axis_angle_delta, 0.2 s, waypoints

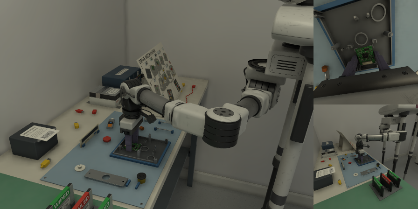R 645 234 18, 1 0 -100, -14 99 0, 51. Base. Camera 192 977 584, 39 -82 -42, -90 -44 3

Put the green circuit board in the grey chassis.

position: 0.0 0.0 -0.1; gripper: 6.0
